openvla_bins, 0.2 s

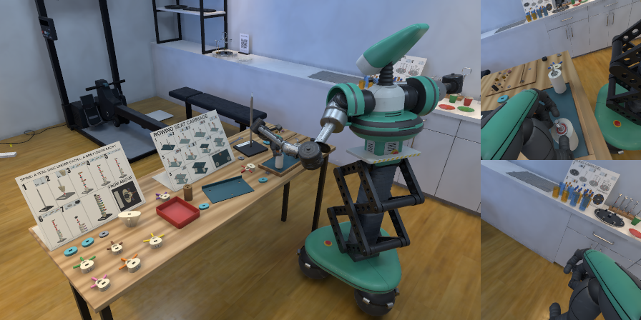R 849 -352 2201, -30 72 63, 54 -42 73, 34, tips 16 13 110, 15 80 110, 6 44 74, -10 40 66, -21 39 60. L 206 -29 1751, 29 91 30, -53 41 -74, 20, tips 17 -23 106, 17 -71 108, 6 -44 74, -10 -39 65, -21 -39 60. Base. Camera 940, 1 -87 -49

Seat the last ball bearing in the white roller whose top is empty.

128 128 128 128 128 128 90 128 128 128 128 128 128 128 128 128 128 128 128 128 128 128 123 109 127 128 123 125 51 128 128 128 128 128 128 128 128 128 128 127 129 128 128 128 128 128 128
